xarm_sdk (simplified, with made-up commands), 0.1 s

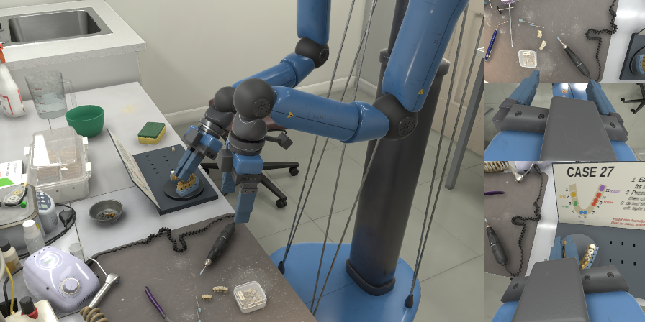R 505 -107 79, 69 19 -70, 26 -96 0, 9. L 482 157 164, 17 -3 -98, -19 -98 0, 94. Base. Camera 795 811 716, -38 -76 -53, -89 45 -1
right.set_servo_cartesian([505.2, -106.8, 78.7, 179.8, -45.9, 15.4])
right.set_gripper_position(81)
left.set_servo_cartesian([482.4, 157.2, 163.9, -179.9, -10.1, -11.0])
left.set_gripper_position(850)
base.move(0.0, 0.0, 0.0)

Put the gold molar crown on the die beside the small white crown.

right.set_servo_cartesian([504.4, -106.3, 75.7, 179.8, -45.9, 15.1])
right.set_gripper_position(0)
left.set_servo_cartesian([482.4, 157.1, 163.9, -180.0, -10.0, -10.9])
base.move(0.1, 0.1, 0.0)
